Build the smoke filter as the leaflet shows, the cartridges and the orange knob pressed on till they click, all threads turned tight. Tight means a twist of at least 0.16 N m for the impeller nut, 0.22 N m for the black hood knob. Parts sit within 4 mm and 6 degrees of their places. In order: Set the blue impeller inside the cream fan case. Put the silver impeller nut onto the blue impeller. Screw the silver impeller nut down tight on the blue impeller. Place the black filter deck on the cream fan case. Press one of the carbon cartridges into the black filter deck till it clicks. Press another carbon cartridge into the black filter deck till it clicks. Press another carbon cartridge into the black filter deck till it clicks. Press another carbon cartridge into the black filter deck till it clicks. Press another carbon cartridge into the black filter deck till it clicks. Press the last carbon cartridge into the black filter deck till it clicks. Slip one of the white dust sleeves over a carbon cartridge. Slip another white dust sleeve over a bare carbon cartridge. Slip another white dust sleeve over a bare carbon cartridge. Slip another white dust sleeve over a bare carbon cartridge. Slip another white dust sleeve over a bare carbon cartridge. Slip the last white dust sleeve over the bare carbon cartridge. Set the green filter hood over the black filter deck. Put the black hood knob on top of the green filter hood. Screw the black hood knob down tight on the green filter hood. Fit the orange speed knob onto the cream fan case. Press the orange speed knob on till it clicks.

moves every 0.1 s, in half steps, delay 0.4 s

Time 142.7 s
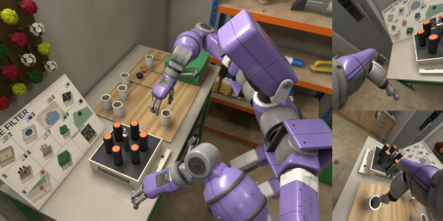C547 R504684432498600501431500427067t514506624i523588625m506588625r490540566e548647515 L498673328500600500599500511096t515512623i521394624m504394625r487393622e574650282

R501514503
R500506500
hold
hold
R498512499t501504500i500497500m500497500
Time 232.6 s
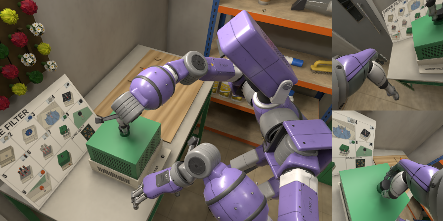C547 R468670392499600501477499597036t514520625i524571626m506571625r490543556e525627421 L498673328500600500599500511096t515512623i521394624m504394625r487393622e574651282

R503500499499382497500t501500500r500498506
R500500500499378497500r500499505
R501500503500376500500
R500500500500376500500
R500502500498382499500r500500501e502542575
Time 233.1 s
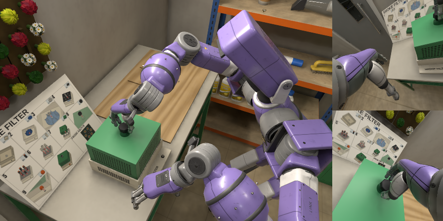C547 R467670392500600501414500552044t514517625i524576626m506576625r490541562e520623444 L498673328500600500599500511096t515512623i521394624m504394625r487393622e574650282

R500502500499388497500
R497500501499390497500
R497500501499392497500
R498502499499394497500
R499502497499394497500e477544434
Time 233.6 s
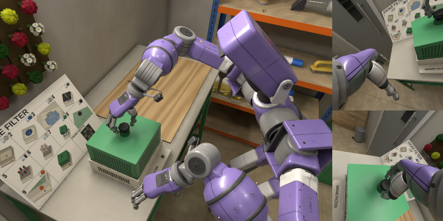C547 R468670392500600501415500448044t514517625i524577625m506576625r490540566e520630471 L498673328500600500599500511096t515512623i521394624m504394625r487393622e574650282

R499502497498394499500
R501504498498420499500
R503500499500464500500
hold
hold
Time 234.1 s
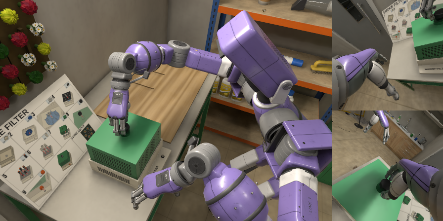C547 R467670392500600500496500400044t515517625i524577625m506576625r490540566e516643467 L498673328500600500599500511096t515512623i521394624m504394625r487393622e574651282

R500502500502504501500t500502500i500499500m500499500
R498502499500506500500t500506500i500496500m500495500
R499502502500508500500
R500500500500506500500t500505500i500496500m500495500
R500500500500506500500t500505500i500496500m500495500
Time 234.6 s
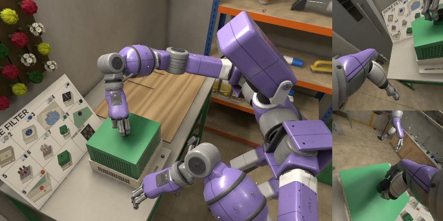C547 R468670392500600500521500402044t514517625i524577625m506576625r490540566e515644456 L498673328500600500599500511096t515512623i521394624m504394625r487393622e574651282

R500500500500514500500t501500500i500496500m500499500
R500500500500552500500t501501499i500501500m500499499
R499500502502592501500t502508498i499498499m500496498r500500499e515486580
R501500503500608500500t502515497i499495499m500493498r500500497
R502500501497610501500t502518496i499491499m500491498
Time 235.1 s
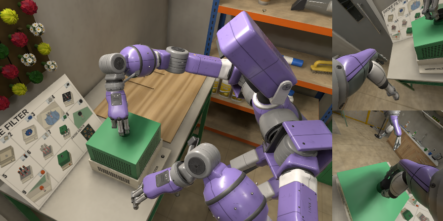C547 R468670392500600500515500401034t514522625i524572625m506571626r490540566e515644458 L498673328500600500599500511096t515512623i521394624m504394625r487393622e574651282

R503500499497606501500i499491498r500500497
R501500498499610502500m500491497r500500497e510446491
R501500498499614502500
R501500498499620502500r500500497
R499500497501620503500r500501497
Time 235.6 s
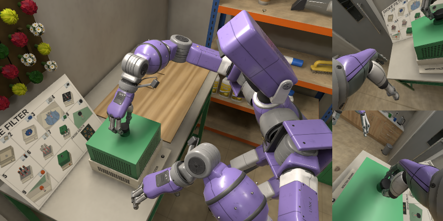C547 R468671392500600501437501422032t514524624i524572625m506570625r490540563e518640473 L498673329500600500599500511096t515512623i521394624m504394625r487393622e574651282

R499500497502622501500e498470390
R498500499502624501500t504517496r500501497
R498500499504624501500e510488369
R498500499504614501500e517496374
R498498499503598503500i499493499m499493498r500501499
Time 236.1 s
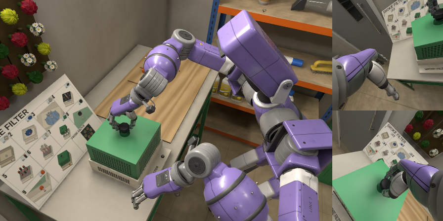C547 R468671392500600500401500515032t513524624i524571625m507570625r490541559e519629462 L498673329500600500599500511096t515512623i521394624m504394625r487393622e574650282

R497500501501582503500e522512399
R497502501502570501500e534510397
R497498501502544501500
hold
hold
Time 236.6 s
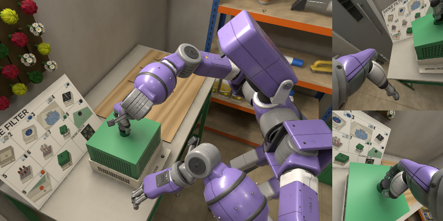C547 R468671392501600500464500593032t513523624i524571625m506569625r490542556e522628427 L498673328500600500599500511096t515512623i521394624m504394625r487393622e574650282

hold
R500500500500500500500
hold
hold
hold
hold
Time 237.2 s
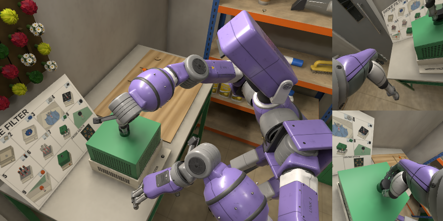C547 R468671391501600501482499598032t513523624i524571625m506569625r490542556e525629418 L498673328500600500599500511096t515512623i521394624m504394625r487393622e574651282

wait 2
Rt505517496r500501500
Rt505516496m500494498
R499500502500498500500t502507499i500497499m500497499
R497500501502496501500t499500500i500501500m500501500r500499500
R497500501502492501500t499499500
R497500501502488501500t500499500i500502500m500502500
R499500502500464500500t500498500i500502500m500502500e481490557
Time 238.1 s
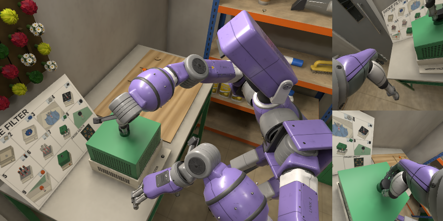C547 R468671391501600501482500598032t514523624i524571625m506569625r490543556e525629418 L498673328500600500599500511096t515512623i521394624m504394625r487393622e574651282

R499500502499434502500t500497500i500504500m500504500
R499498502497414503500t500496500i500503500m500504500
R500498500498398499500
R500498500501386498500
R500500500501380498500t501500500m500501500r500499504
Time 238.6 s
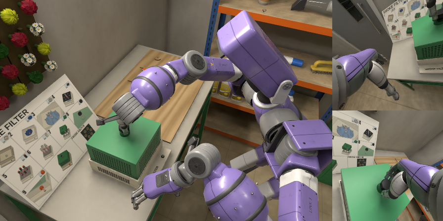C547 R468671392501600502468498595037t514520624i524573625m505572625r490542556e523627424 L498673328500600500599500511096t515512623i521394624m504394625r487393622e574651282

R502500501501376498500r500499505
R502502501501378498500m501501500r500499505
R500500500499380497500r500499506
R497502501499384497500r500499505e500546564
R497502501498390499500
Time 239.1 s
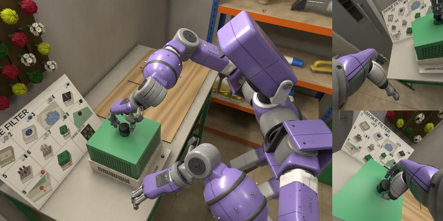C547 R467670392499600501405499531044t514517624i524576625m505576625r490542557e520623454 L498673328500600500599500511096t515512623i521394624m504394625r487393622e574651282

R497500501498392499500r500500502
R498502499501394498500
R498502499501394498500e474552448
R498502499501392498500
R501502498501404498500
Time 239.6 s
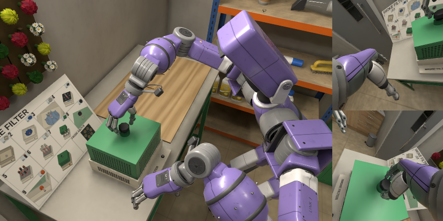C547 R468670392499600501427500432044t514517624i524576625m506576625r490540565e520634474 L498673328500600500599500511096t515512623i521394624m504394625r487393622e574651282

R503500497500442500500
R503502499501478498500
hold
hold
hold
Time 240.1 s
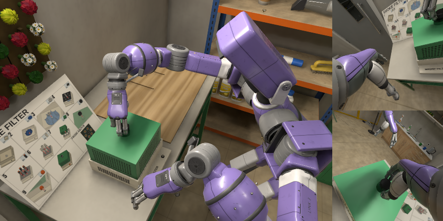C547 R467670392499600500512500401044t514517624i524576625m506576625r490540566e515644460 L498673328500600500599500511096t515512623i521394624m504394625r487393622e574651282

R500502500500504500500t501504500i500496500m500496500
R501502498500506500500t501505500i500495500m500495500
R498502499500508500500m500495500
R498500499500508500500t500505500i500496500m500495500
R500500500500508500500t500499500i500501500m500495500
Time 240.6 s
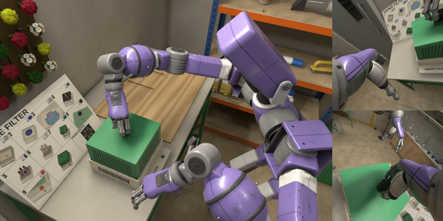C547 R468670392499600500522500402044t514517624i524576625m506576625r490540566e515644456 L498673328500600500599500511096t515512623i521394624m504394625r487393622e574651282

R500500500500514500500t500501500i499500500m500499500
R500502500502548501500t501507499i499497500m500497499r500500499e507496550
R499502502502588501500t501514497i499494499m500496498r500500497
R501498503499608502500t502515497i500493499m499494498
R502500501497606501500t502515496i499493498m499493497r500500497e518466549
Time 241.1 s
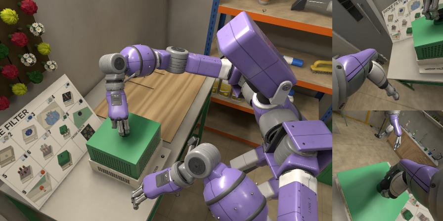C547 R468670391499600500513500401036t515520625i524572625m507570626r490540566e515644459 L498673328500600500599500511096t515512623i521394624m504394625r487393622e574651282

R501500498497606501500t503515496i499491498m499491497r500500497
R501498498499612502500m500492497
R501498498499612502500r500500497e504450465
R501500498499616502500r500501497
R499498497499622502500e498456412
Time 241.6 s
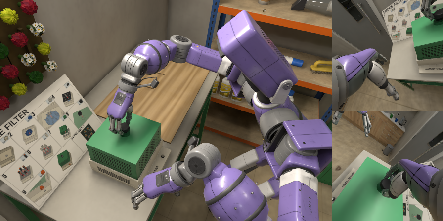C547 R468671392500600502439501421032t514524624i524571625m506570625r490540563e518640472 L498673328500600500599500511096t515512623i521394624m504394625r487393622e574651282

R499498497501624503500m500493498r500501497
R499498497501624503500
R498498499502622501500e505498376
R498498499502616501500r500501499e513502373
R499498497504600501500
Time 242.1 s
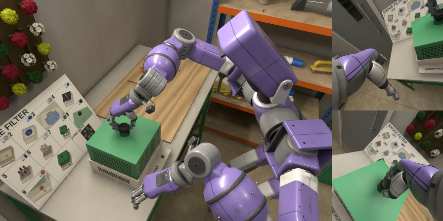C547 R468671392501600500401501514032t514523624i524570625m506570625r490541558e519629462 L498673329500600500599500511096t515512623i521394624m504394625r487393622e574650282

R500500500504586501500e526512395
R500500500502572501500t506517497i499494499r500501500e537504399
R500498500501546503500
R498498499
Ri499492498
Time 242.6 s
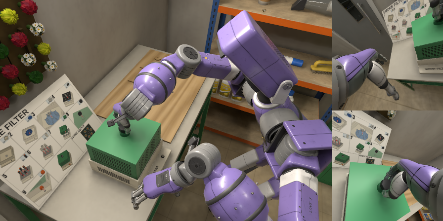C547 R468671392501600500457500590032t513523624i524570625m506570625r490542556e520628432 L498673328500600500599500511096t515512623i521394624m504394625r487393622e574651282

hold
R500500500500500500500
hold
hold
hold
hold
